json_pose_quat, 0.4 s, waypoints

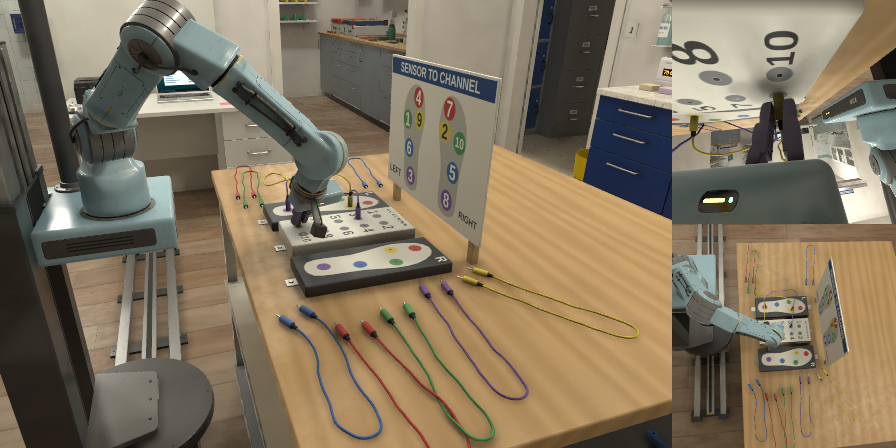R 430 -264 58, -13 52 -85, -97 -25 0, 10. Base. Camera 205 -1212 480, 28 87 -41, 95 -31 0
{"arm": {"position": [0.430, -0.264, 0.058], "rotation": [0.171, -0.761, 0.586, 0.218], "gripper": 0.010}, "base": [0.000, 0.000, 0.000]}

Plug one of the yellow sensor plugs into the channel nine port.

{"arm": {"position": [0.430, -0.264, 0.059], "rotation": [0.167, -0.761, 0.588, 0.216], "gripper": 0.023}}
